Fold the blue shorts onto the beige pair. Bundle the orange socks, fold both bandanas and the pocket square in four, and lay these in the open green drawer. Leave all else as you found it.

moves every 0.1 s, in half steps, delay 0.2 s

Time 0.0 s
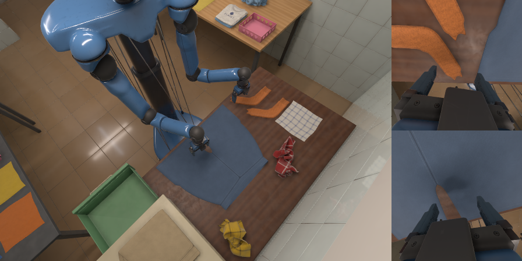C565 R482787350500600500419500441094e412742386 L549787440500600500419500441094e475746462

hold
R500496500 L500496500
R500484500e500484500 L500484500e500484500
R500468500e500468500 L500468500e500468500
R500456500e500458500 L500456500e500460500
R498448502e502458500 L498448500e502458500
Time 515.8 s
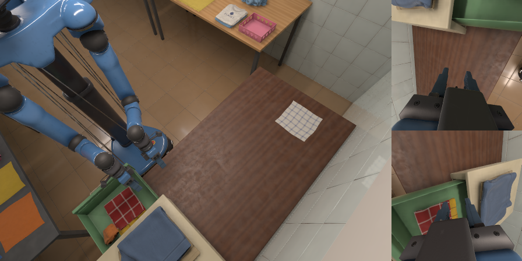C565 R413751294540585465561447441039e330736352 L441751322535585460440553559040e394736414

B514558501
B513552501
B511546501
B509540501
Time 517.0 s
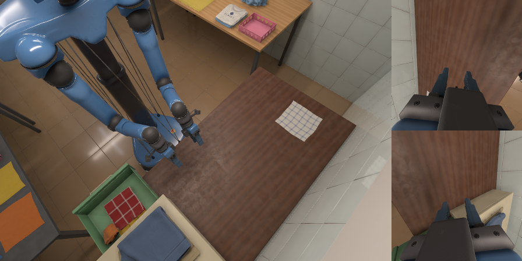C565 R455751318541585466561447441039e369736375 L483751347536585460439553559040e433736437

B517529506
B520535508
B524540509
B526544510
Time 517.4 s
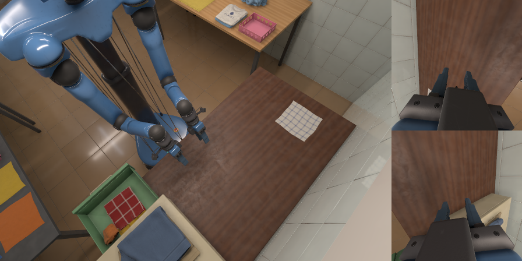C565 R468751323541585467562447442039e384736378 L496751352537585461438553558040e446736441

B529548510
B531552511
B532556512
B533559513
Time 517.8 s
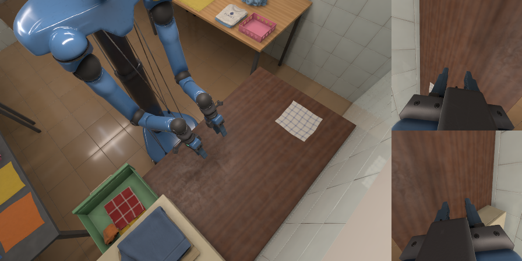C565 R494751332542585468564447444039e410736385 L521751362538585462437553556040e470736450

B535560513
B536560513
B535560513
B535560513
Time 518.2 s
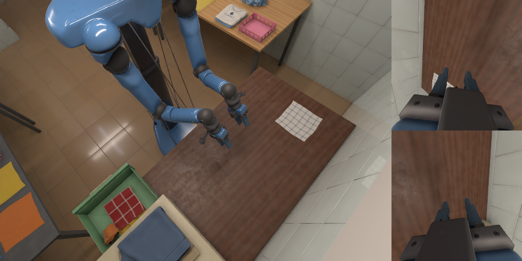C565 R528751345543585469566447447039e441736394 L553751376539585464434553553040e499736462

B534559513
B533556513
B531553512
B530550511
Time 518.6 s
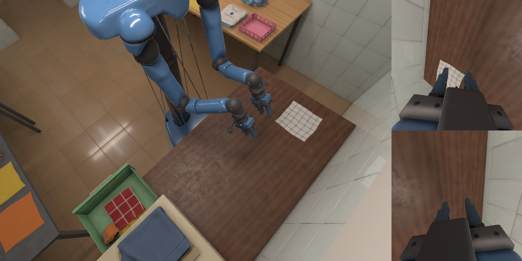C565 R561751359545585471568447449039e472736405 L585751391540585465432553551040e527736475

B527546510
B524541509
B521536508
B518530506
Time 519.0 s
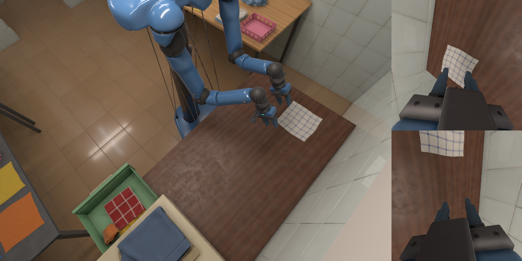C565 R588751372545585473570447452039e496736414 L611752405541585466430553548040e549736486

B514524505
B510517504
B506510503
B503504501
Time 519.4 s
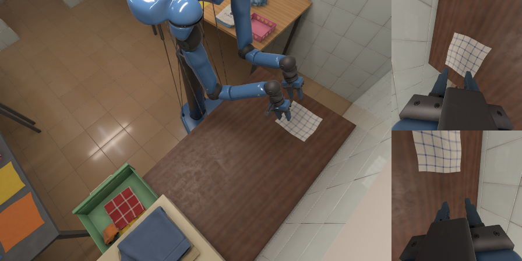C565 R604751380546585473571447453039e509736420 L626752413542585467430553547040e560736492

hold
hold
hold
hold
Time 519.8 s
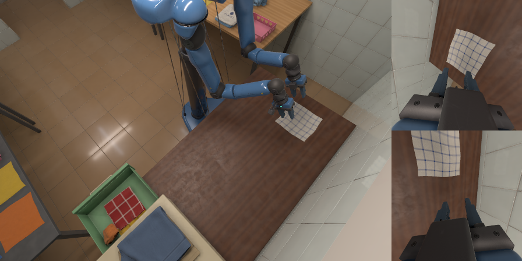C565 R605751381546585474571447453039e510736420 L627751414542585467430553547040e562736493

hold
R502504502 L502504502
R500514500e500516500 L500514500e500516500
R498530498e500532500 L498530498e500532500
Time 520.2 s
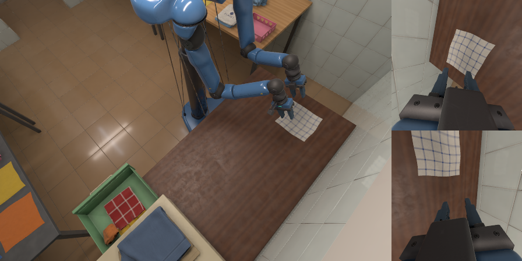C565 R605751381546585474571447453039e510736420 L627751414542585467430553547040e562736493

R498544498e498542500 L498542498e500542500
R500552500e496542502 L500550500e498542504
R500546502e498542500 L500548502e498542502
R500540502e500542500 L500542500e500542500
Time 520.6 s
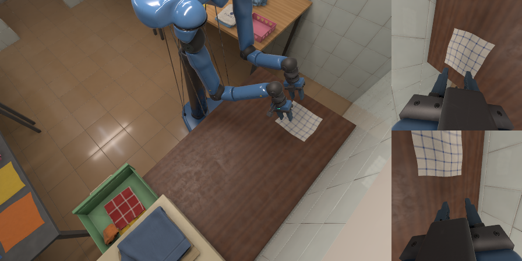C565 R605759381546585474571447453039e510744420 L627759414542585467430553547040e561744493

R500540500e500542500 L500538500e500542500
R500540500e500542500 L500538500e500542500
R498540500e500542500 L500540500e500542500
R500538500e502542500 L500538500e500542500
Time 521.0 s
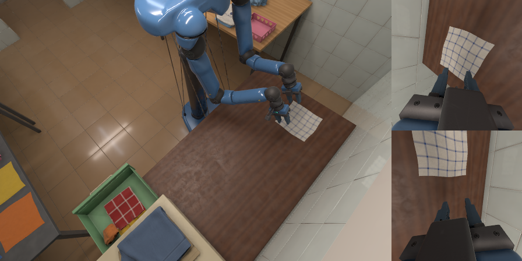C565 R605769381546585474571447453039e510753420 L627769414542585467430553547040e561753493

R500530500e506540498 L500530500e502540496
R500512500e504524498 Le504524496
L500502500
hold
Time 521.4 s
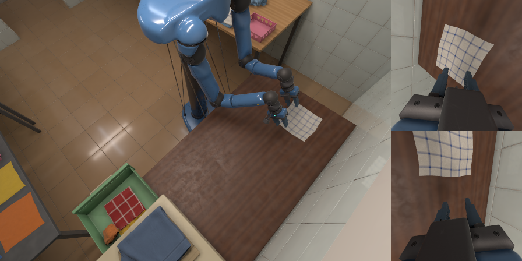C565 R605776381546585474571447453039e510761420 L627776414542585467430553547040e562761493

hold
hold
R508506501502502502503 L510504501502502502500
R518510505504504504500 L524508504502504506500
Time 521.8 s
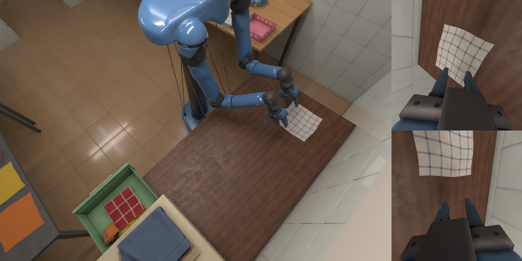C565 R605776381546585474571447453039e510761420 L627776414542585467430553547040e562760493

R531512508505504508500 L540514505505504508500
R539516509507506510500 L551518506507506510500
R543518509509506509500 L555518508507508512500
R543520507509506511500 L555518508509508511500
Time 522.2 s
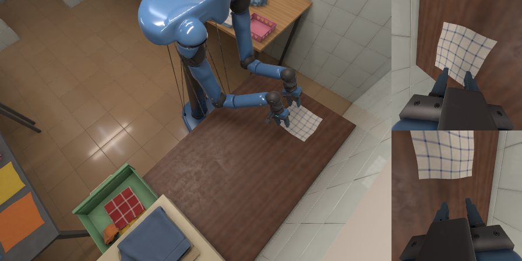C565 R610778382542587475571451450042e517758419 L634779415538587469429549550040e567758490

R541520509509508511500 L555518508509508511500
R539520509511510511500 L553520506509508511500
R539522509511510513500 L551522506509510513500
R537526509513510515500 L549524507511512517500
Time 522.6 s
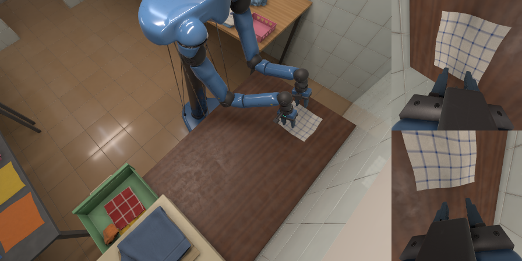C565 R619783384533592479572461442042e528753417 L646783416527592473428539558040e578753486

R531534510515510519500 L542532505515510519500
R527538510519508521500 L536538503519508519500
R521542509519506521500 L528542504521508521500
R513544507519506521500 L520544505521506521500
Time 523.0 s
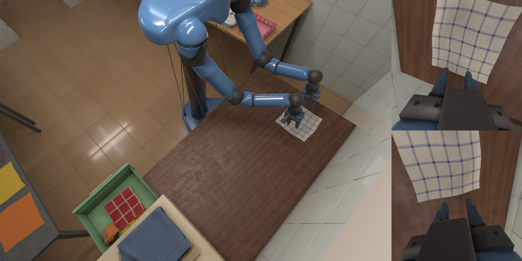C565 R627790386519597488571478434042e541743414 L656790417513597481429523567040e590743479

R505546508517504519500 L510546503519502515500
R500546506513502513500 L502546504515502511500
R498540502506502506500 L498542504
R498532500 L498532502
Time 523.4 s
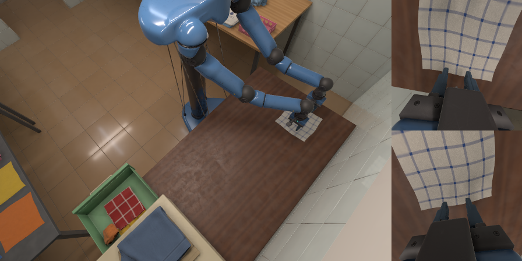C565 R630800387504600501571498429042e552730409 L660800418499600495430503571040e601728471

R498518502500500500500 L496518502
R498506502 L498506500
hold
hold
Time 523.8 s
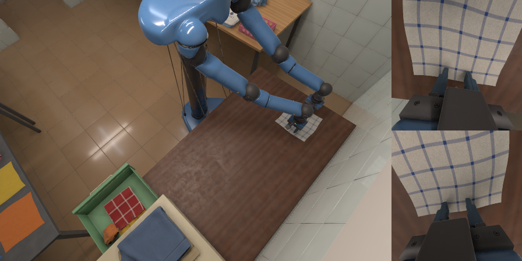C565 R630806388502600503570500429042e554727408 L660805418498600497430500571040e602725470

hold
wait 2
R498500500
hold
hold
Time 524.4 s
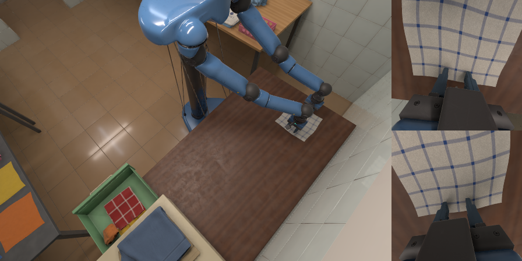C565 R629806388502600503570500429042e554728409 L660806418498600497430501571040e602725470

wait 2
R500502500 L500504500
R500504500 L500508500
R500504500 L498508500
L498506500
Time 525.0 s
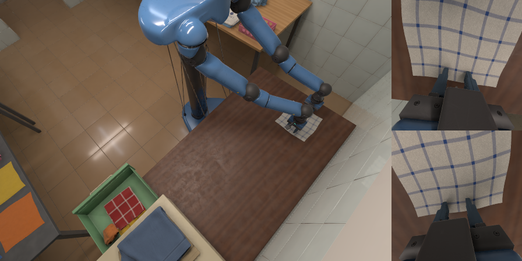C565 R629806388502600503570500429042e554727408 L660807418498600497430500571040e603724469

R500502500 L498508500
R500502500500500500492 L500508500500500500494
hold
L498508500500500500493
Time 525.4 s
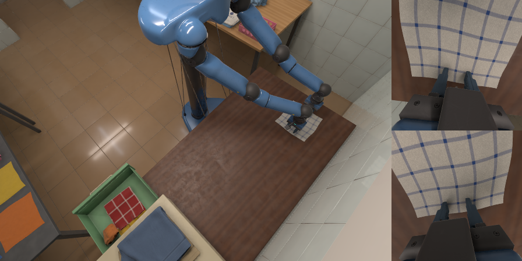C565 R629807388502600502570500429042e554727408 L660807418498600497430500571040e603723468

R502504500 L498506500500500500504
L498508500
R500504500
R500506500500500500492 L500508500500500502493
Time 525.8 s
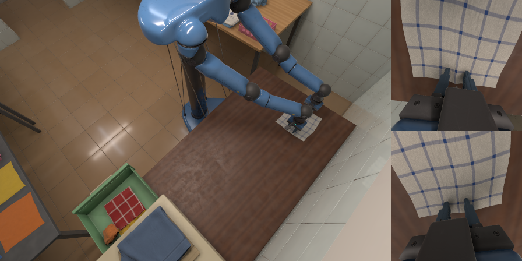C565 R629807388502600502570500429035e554726408 L660807418498600498430500571033e603723468

hold
hold
L498510502
hold
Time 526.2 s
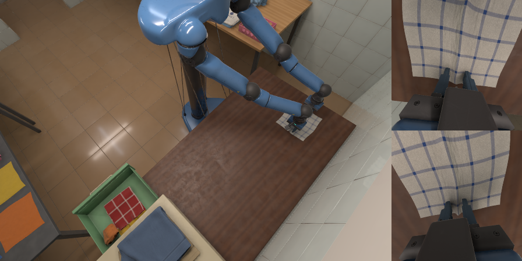C565 R629807388502600502570500429027e555726408 L660807418498600498430500571029e604721468

R500508500
R500508500500500500493 L498508502500500500493
hold
R500506500
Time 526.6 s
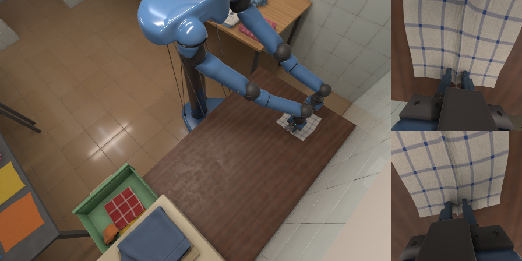C565 R629807388502600502570500429027e555726408 L660807418498600498430500571020e604722468

hold
L498510502
R500508500
R500508500502500500493 L498508502500500502493
hold
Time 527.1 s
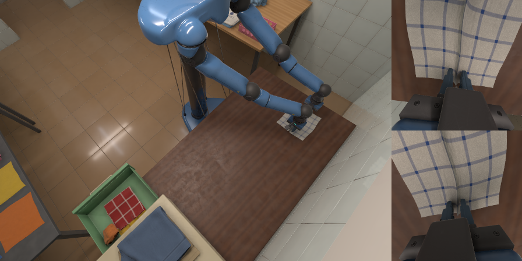C565 R629807388502600502570500429020e555726408 L660807418498600498430500571020e603722468

R500506498500500500500 L500510500
L500510500500500500504
R500508500 L498508502
hold
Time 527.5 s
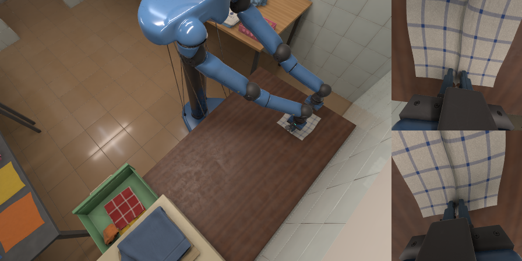C565 R629807388503600502570500429013e555726408 L660807418498600498430500571013e604721468

R500508500500500500495 L498508502500500502495
R500506500 L498510502
R500506500500500500495
hold
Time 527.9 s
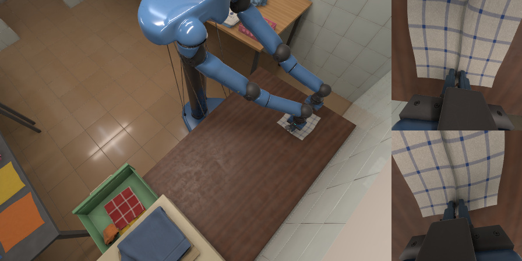C565 R629807388502600502570500429013e554726408 L660807418498600498430500572013e604721468

hold
hold
R500506498502500500495 L498510502500500502495
hold
R500508500
